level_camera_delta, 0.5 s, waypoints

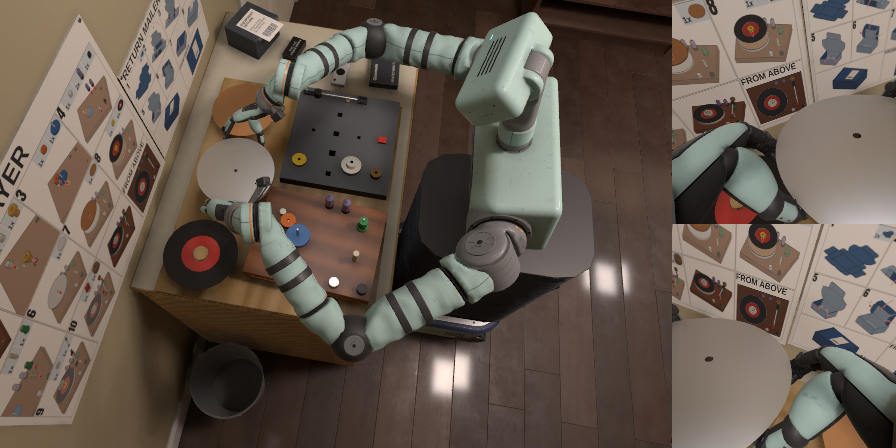R -178 959 603, -9 87 -49, -97 3 23, 66, tips 11 0 104, 20 78 105, 5 78 106. L -201 958 444, 5 87 49, 100 -1 -7, 53, tips 8 -9 105, 16 -75 106, 4 -75 105. Base. Camera 1095, 4 92 39, 100 -4 0

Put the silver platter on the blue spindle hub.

R580500430501501500499t508500501i503500500m500500500 L580500430500502499507t505506500i502498500m500497500 B500500500
